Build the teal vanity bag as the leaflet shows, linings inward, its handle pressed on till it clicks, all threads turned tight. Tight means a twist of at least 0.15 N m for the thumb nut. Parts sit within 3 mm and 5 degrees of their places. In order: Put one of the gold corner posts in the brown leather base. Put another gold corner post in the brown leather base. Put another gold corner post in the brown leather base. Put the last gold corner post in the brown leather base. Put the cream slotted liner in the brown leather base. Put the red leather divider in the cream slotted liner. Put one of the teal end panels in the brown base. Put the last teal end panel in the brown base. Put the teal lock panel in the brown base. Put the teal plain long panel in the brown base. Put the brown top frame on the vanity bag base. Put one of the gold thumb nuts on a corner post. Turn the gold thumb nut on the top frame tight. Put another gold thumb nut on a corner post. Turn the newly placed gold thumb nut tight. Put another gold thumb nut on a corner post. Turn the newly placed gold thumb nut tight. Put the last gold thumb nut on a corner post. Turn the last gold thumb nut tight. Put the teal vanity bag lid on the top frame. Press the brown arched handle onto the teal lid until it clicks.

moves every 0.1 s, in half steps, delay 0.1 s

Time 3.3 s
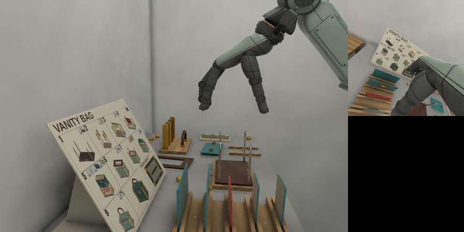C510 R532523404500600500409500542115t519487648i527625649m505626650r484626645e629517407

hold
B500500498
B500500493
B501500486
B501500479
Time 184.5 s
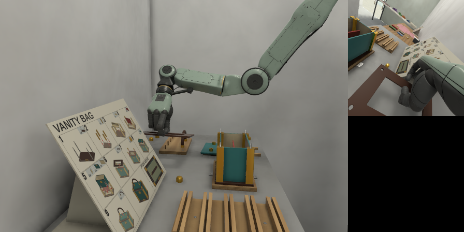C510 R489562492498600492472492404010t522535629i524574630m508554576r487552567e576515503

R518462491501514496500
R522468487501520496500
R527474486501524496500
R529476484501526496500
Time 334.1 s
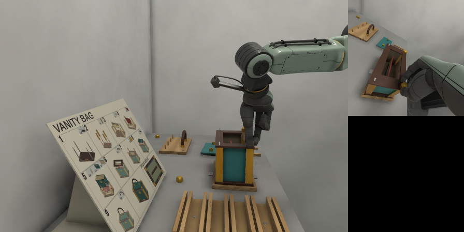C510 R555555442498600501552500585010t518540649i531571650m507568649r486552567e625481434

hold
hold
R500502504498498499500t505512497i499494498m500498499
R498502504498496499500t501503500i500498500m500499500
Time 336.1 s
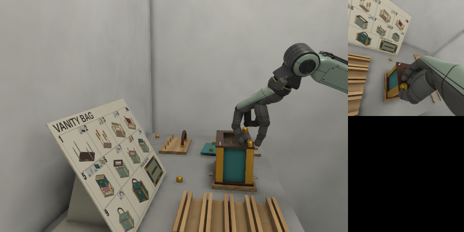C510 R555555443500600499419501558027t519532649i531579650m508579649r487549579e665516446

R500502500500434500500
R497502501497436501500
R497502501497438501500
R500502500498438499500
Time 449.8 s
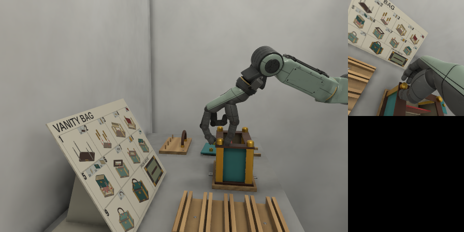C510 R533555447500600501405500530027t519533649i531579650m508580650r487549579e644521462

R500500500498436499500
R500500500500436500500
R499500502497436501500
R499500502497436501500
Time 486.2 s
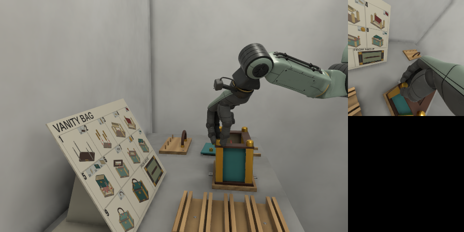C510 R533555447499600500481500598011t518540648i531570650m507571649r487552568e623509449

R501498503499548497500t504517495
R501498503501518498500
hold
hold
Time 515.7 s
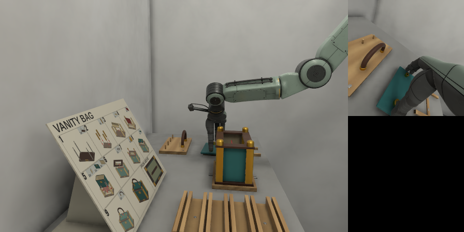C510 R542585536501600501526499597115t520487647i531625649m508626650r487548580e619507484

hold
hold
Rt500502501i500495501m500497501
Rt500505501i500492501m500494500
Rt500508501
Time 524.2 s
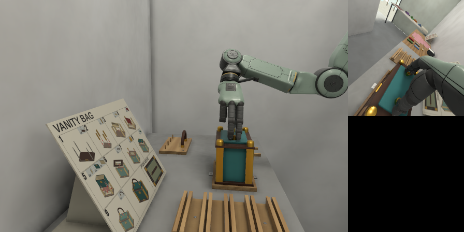C510 R548553468497600500482499402112t519491649i531621650m508623650r487549574e632515480

Rt500498500i500504499m500501500
hold
R500492500
R500478500t500501501
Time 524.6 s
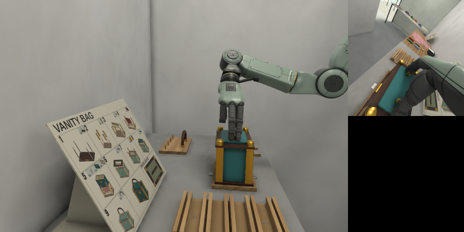C510 R548553468497600500482499402115t519486647i530626649m508626650r486548580e632515480

R499462502
R498446504i500499500
R493452514500508500500
R485476533500518500500
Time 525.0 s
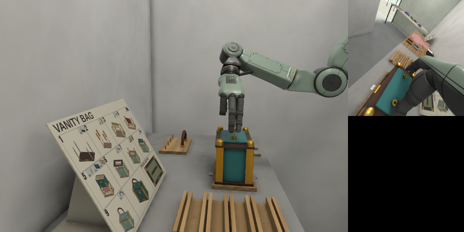C510 R548544468497600500482499402115t519487648i530625649m508626650r486548580e629514481

R479502550498526499500
R473518560499532497500
R471522561500534500500
R473522558500532500500
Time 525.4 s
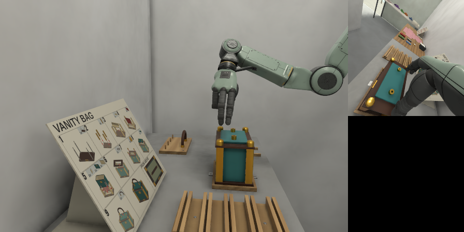C510 R543545480498600500461499408115t519487647i530625649m508626650r486548580e629513485

R480518548500526500500
R485512531502516501500
R492506516502508501500
hold
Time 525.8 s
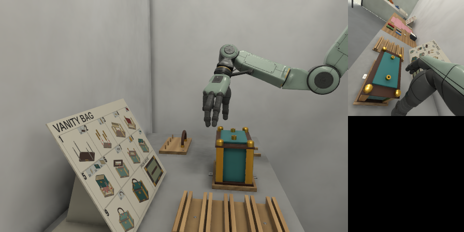C510 R539548489498600500446499416115t519487647i530625649m508626650r486548580e629513488

R499500502
hold
hold
R496502509500506500500t500503501i500493501m500496500
R490506522500514500500t500507501i500490501m500493500
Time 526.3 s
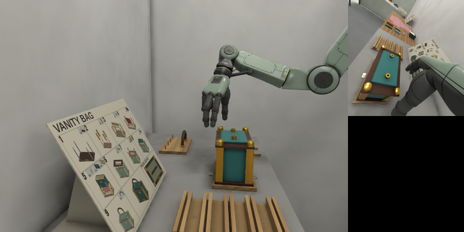C510 R539548489498600500446499416115t519487647i530625649m508626650r486548580e629513488

R482510538500522500500t500510501i500488501m500490500
R474514554500528500500t500510500i500490500m500489500
R472516564500534500500t500510500i500490500m500489500
R470516568500536500500t500510500i500489500m500489500
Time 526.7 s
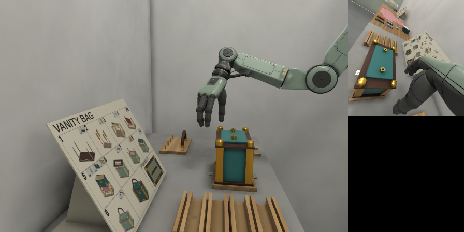C510 R535551497499600500433499426097t519497649i530612650m508616650r486548580e629512490

R469516565499536502500t500511500i500489500m500489500
R468516567500538500500t500511500i500489500m500489500
R470518568500538500500t500511500i500489500m500489500
R470516568502536501500t500510500i500489500m500489500
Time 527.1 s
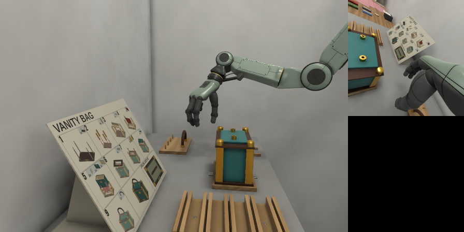C510 R527555514499600499413499450067t519512649i530596650m508600650r486548580e627509496

R468516567502536501500t500510500i500489500m500489500
R468516567502538501500t500509500i500495500m500489500
R468516567502538501500t500510500i500495500m500495500
R468516567502536501500t500504500m500495500
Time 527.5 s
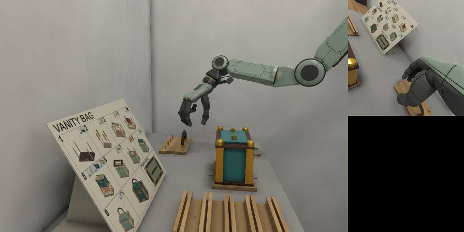C510 R520559529500600499403499477043t519524649i530585650m508586650r486548580e623505500

R468516567502536501500t500503500m500497500
R469518565502538501500m500499500
R472516564502536501500t501506499i500497499m500497499r500500499
R472514560502532501500t500503500i501500500m500499500r500500501
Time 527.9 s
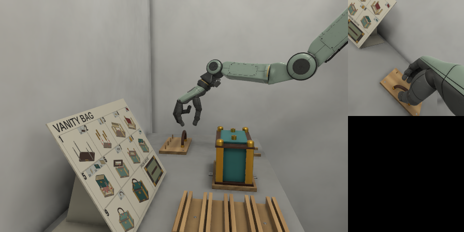C510 R513563544500600499400500505036t519528649i530582650m508583650r486548580e617499505

R479510543502524501500t500504499i500498499m500497499r500500499
R488506525502516501500t500499500i500501500m500501500r500500501
R495502511m500501500
hold
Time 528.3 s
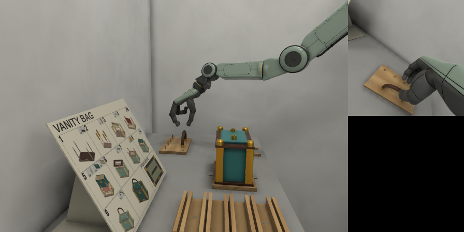C510 R510565552500600499402500520030t520532648i531581649m508581649r486548579e613495508

hold
hold
hold
hold
R500500500
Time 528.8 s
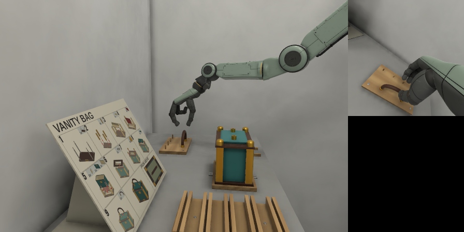C510 R509565553500600500402500521032t520530648i531582650m508582650r486548580e613494508

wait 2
R502518501
R504534502
R504540500500502500500
R502536501
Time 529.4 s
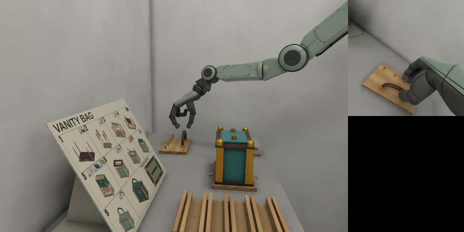C510 R510568553500600500402500521032t520530648i531582650m508582650r486548580e613494508

R500524500
hold
hold
hold
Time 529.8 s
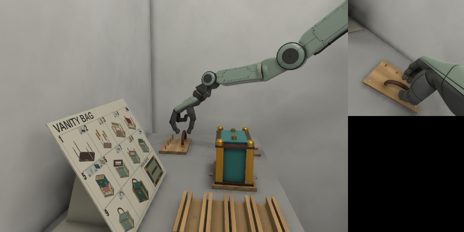C510 R510574553500600500402500522032t520530648i531582650m508582650r486548580e611492509

Rt500501500m500499500
Rt500504500i500496500m500496500
hold
Rm500496500
Rt500503500i500496500m500496500
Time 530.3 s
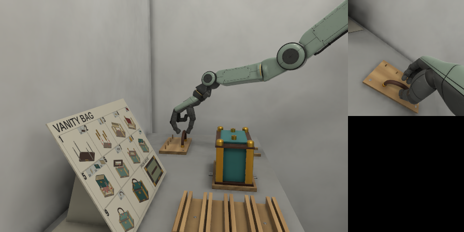C510 R510574553500600500402500522026t520534648i531578650m508579650r486548580e611492509

Rt500503500m500496500
Ri500496500m500496500
Rt500503500i500496500m500496500
Rt500503500i500496500m500496500
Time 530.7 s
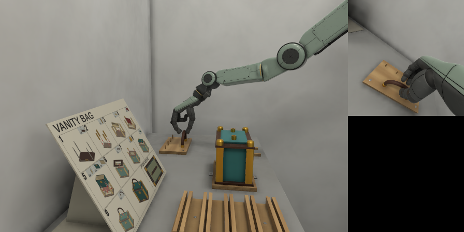C510 R510574553500600500402500522018t520537648i531574650m508574650r486548580e611492509

Rt499503500i500496500m500495500
Rt499503500i500496500m500495500
Rt500503500i500496500m500495500
Rt500499500i500496500m500501500
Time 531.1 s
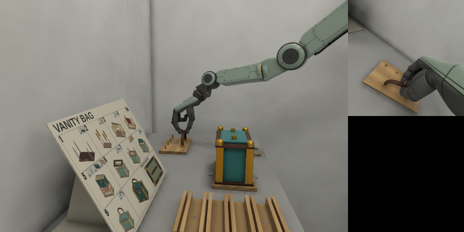C510 R510573553500600500402500522011t519539649i531569650m508569650r486548580e611492509

Ri500495500
Rt500504499i500499500m500497499r500500499
Rt501513497i499497499m500493498r500500497
Rt502520494i498494497m499490496r500500496
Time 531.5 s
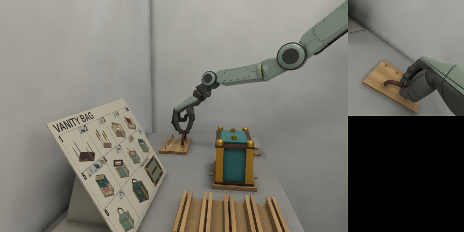C510 R510573553500600500402500522010t519538649i531567650m508568650r486548580e611492509

Rt502520494i498492497m499491496
R500498500t502520494m499490496r500500496
R500480500t502519494i499491497
R501460498i499491496r500500497
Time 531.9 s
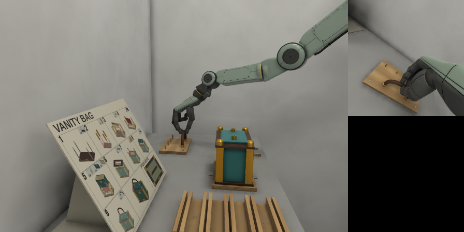C510 R510573553500600500402500522007t520541648i530567650m508568650r486548575e612492509

R502440490r500501497
R509430480
R515436463m499490495r500501497
R522450449499500497500
